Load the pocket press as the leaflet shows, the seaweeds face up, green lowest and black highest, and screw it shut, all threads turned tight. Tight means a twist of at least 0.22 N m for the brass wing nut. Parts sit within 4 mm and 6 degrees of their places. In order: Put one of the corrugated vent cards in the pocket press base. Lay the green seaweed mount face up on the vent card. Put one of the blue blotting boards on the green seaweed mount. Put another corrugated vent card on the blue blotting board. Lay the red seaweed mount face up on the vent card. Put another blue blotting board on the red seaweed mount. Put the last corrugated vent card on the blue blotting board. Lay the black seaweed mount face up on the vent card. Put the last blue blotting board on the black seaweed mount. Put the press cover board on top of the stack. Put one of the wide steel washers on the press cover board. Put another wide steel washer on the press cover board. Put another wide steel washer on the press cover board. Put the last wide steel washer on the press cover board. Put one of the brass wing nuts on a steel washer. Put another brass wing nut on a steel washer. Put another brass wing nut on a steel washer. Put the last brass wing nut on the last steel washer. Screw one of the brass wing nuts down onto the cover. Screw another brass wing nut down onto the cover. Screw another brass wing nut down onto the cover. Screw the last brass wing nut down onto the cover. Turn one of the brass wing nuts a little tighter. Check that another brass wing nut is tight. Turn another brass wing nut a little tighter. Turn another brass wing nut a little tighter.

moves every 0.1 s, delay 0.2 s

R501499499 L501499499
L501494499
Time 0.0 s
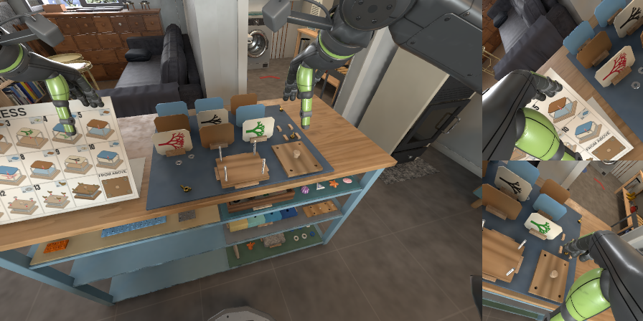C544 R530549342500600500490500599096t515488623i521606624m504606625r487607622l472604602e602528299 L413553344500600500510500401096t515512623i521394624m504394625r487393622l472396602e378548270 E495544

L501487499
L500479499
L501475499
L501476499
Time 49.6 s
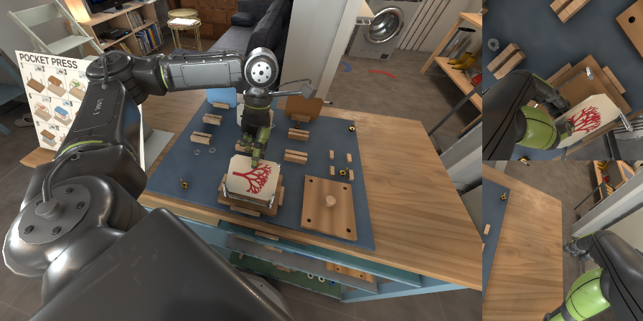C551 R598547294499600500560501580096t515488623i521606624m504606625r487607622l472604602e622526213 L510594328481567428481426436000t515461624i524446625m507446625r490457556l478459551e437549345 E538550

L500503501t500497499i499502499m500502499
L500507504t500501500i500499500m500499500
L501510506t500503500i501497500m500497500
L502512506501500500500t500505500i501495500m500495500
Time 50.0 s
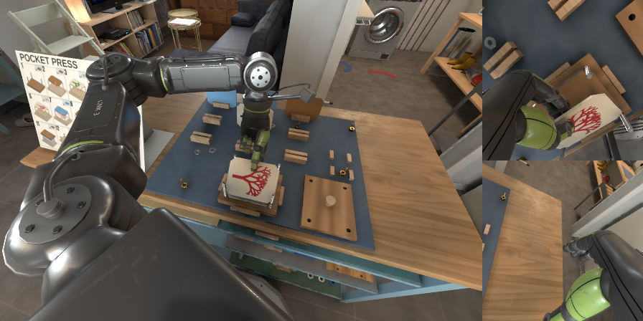C551 R598547294499600500560500580096t515488623i521606624m504606625r487607622l472604602e622526214 L510596328481567428481426436000t515461624i523446625m506446625r490457556l478459551e437549345 E538550

L502513506502500499500t500508500i500492500m500492500r500502504l500501501
L502512507504500499500t500505500i500494500m500494500l501502505e500501501
L502508508506500498500i499497500r500502507l500501504e500498500
L502504508507500498500r500500504l500501503
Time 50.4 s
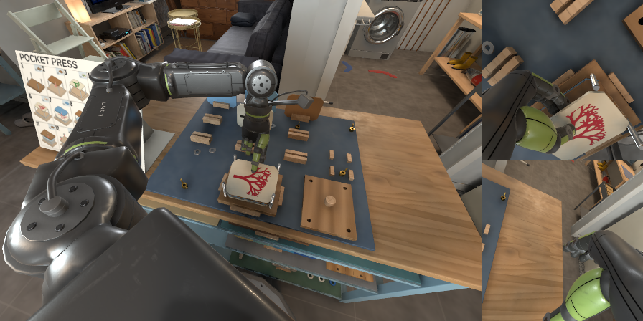C551 R598547294499600500560501580096t515488623i521606624m504606625r487607622l472604602e622526214 L510601331481568429481426435010t515466624i524441625m506441625r490457556l478459551e438551345 E538550

L502502507508500498500r500500502l500500502
L502501506508500498500r500500502
L501501504505500498500r500500502l501500502
Lr500500502
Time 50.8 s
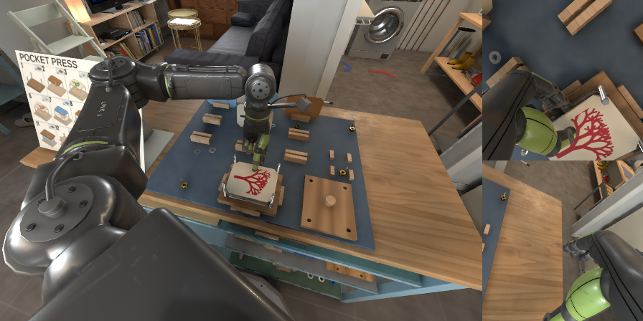C551 R598547294499600500560500580096t515488623i521606624m504606625r487607622l472604602e622525214 L511604335483575436479433428015t515469624i523439625m506438625r490459562l478460556e437551345 E538550

Lr500500502l500500502
Ll500500502
Lr500501501
Lr500501501
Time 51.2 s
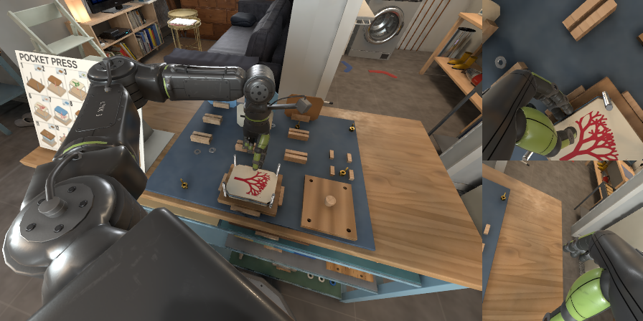C551 R598547294499600500560501580096t515488623i521606624m504606625r487607622l472604602e622525214 L512605336484578439478437426016t515469624i523438625m506438625r490459565l478461559e437551345 E538550

L500493499502500500500t500502500i500498500m500498500
L499483499505500499500
L499472498509500498500
L499462498512500497500
L500457500514500496500
